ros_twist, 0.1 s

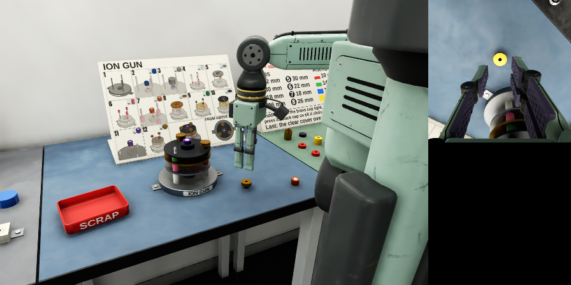R 589 -6 82, 0 0 -100, -70 71 0, 33. Base. Camera -15 299 418, 86 -31 -40, -34 -94 1

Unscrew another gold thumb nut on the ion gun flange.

twist: {linear: {x: 0.014, y: 0.017, z: 0.125}, angular: {x: 0.00, y: -0.02, z: -1.88}}
gripper: {position: 0.033}
cmd_vel: {linear: {x: 0.000, y: 0.000}, angular: {z: 0.00}}
